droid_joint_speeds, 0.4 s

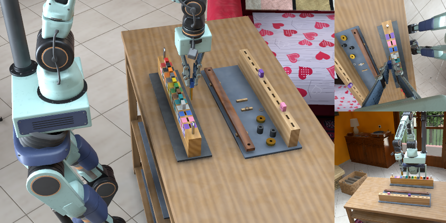R joints 5 12 -8 120 11 50 -109, 417 -55 202, 2 11 -99, -100 1 -1, 11. Torso joints 386. Base. Camera 57 -1341 1169, 17 76 -63, 97 -23 -1

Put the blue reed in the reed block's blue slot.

[0.11, 0.05, -0.03, 0.20, 0.06, -0.23, -0.21, 0.95, 0.000, 0.000, 0.000, 0.000]
